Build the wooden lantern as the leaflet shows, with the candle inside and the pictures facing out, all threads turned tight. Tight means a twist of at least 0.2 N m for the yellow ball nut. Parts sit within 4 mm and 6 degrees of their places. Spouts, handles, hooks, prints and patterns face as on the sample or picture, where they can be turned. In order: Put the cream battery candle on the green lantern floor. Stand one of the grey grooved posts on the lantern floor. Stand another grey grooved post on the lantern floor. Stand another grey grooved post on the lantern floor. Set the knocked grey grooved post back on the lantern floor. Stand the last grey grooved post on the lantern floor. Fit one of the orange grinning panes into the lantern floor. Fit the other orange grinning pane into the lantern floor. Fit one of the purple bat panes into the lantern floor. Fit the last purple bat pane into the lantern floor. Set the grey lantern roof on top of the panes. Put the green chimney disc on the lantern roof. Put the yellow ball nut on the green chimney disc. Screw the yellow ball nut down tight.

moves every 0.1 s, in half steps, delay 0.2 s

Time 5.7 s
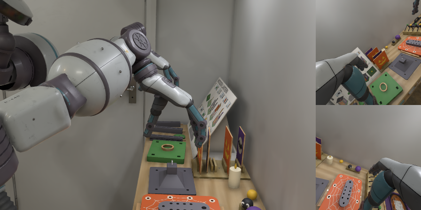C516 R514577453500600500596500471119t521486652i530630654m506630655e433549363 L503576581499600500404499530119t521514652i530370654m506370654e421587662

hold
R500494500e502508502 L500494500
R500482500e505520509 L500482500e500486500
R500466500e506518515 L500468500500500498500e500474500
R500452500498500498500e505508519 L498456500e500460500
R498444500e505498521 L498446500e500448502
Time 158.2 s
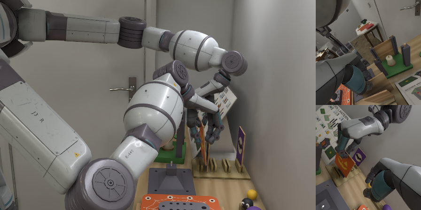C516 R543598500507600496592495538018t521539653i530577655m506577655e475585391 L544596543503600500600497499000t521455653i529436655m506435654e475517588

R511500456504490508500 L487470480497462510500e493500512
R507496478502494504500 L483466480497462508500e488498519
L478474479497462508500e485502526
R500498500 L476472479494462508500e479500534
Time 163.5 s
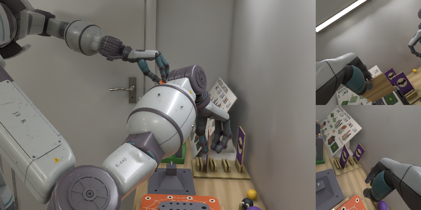C516 R545598485500600500587500550018t521539653i530577655m506577655e471581376 L507564578555583493418556511000t521455653i530436654m506435655e362512649

L513520500496500495500
L507512500
L500508500
L498506499
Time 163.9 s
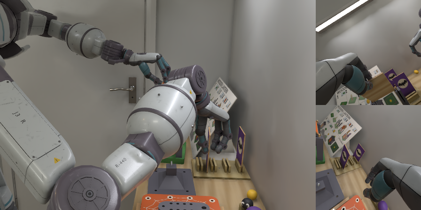C516 R545598485500600500587500550018t521539653i530577655m506577655e471581376 L509567578558581491420559510000t521455653i530436654m506435655e364513650

L498504499500500503500
L500502500501500506500
L510494500502500511500
L523488500503500520500
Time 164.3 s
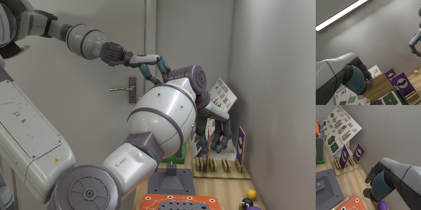C516 R545598485500600500587500550018t521539653i530577655m506577655e471581376 L509568577558581491419558510000t521455653i530436654m506435655e365513650

L535484496504500525500e554484501
L540482493504500531500
L545482494506500532500
L544486491503500532500
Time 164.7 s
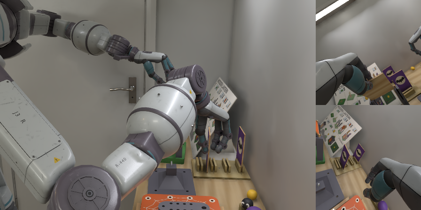C516 R545598485500600500587500550018t521539653i530577655m506577655e471581376 L513567577547588493413548511000t521455653i530436654m506435655e371512650

L543490492504500531500
L545490494504500531500
L542496494504500528500
L538498493503500522500
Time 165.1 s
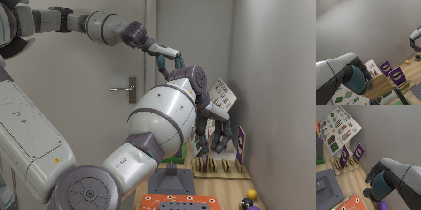C516 R546598485500600499587500550018t521539653i530577655m506577655e471581376 L521564576526597496404526512000t521455653i530436654m506435655e388507648

L522498494502500511500
L507498498
hold
hold
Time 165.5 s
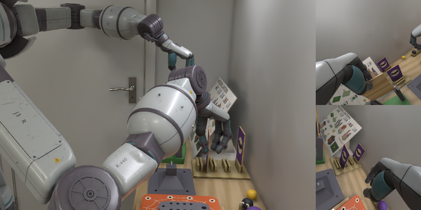C516 R546598485500600500587500550018t521539653i530577655m506577655e471581376 L528564575510599498401510513000t521455653i530436654m506435655e402503646

hold
hold
hold
hold
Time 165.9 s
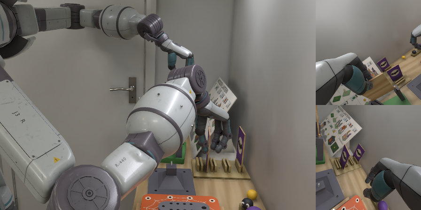C516 R545598485500600500587500550018t521539653i530577655m506577655e471581376 L528564575510599498401511513000t521455653i530436654m506435655e401503646

L508504499501498506500t502483494
L517508498503498510500
hold
hold
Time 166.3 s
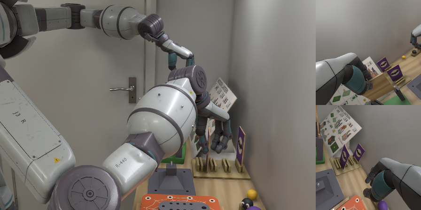C516 R545598485500600500587500550018t521539653i530577655m506577655e471581376 L529564575509600499401509512000t521455653i530436654m506435655e403503645

hold
hold
hold
hold
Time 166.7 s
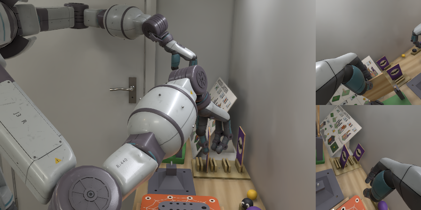C516 R546598485500600500587500550018t521539653i530577655m506577655e471581376 L530565575506600500401506512000t521455653i530436654m506435655e406503644

L503502500
hold
L502500501e500492500
L502500501
